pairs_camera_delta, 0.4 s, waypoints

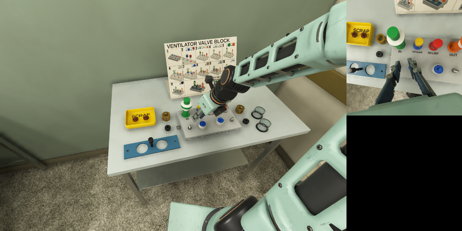R 113 4 671, -22 37 90, 85 -38 37, 26. Base. Camera 610, 0 -66 -75

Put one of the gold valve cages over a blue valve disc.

position x=-111 y=-1 z=+8 rotation rx=-10.4 ry=+8.7 rz=+4.0 grip=+28 | base forward=+0 left=+0 turn_left=+0.0
